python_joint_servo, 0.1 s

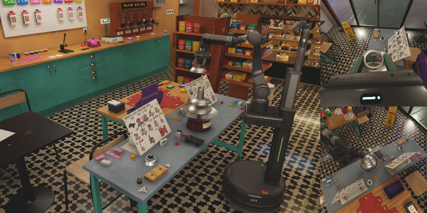R joints -3 22 64 54 85 98, 563 170 542, 8 81 -57, 100 -10 0, 57. Torso joints 531. Base. Camera 262 2199 1093, 26 -87 -41, -96 -29 0
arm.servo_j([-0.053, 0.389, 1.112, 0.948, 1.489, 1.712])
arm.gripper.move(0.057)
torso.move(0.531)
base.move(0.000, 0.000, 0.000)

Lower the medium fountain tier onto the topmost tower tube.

arm.servo_j([-0.053, 0.337, 1.199, 0.950, 1.474, 1.685])
arm.gripper.move(0.047)
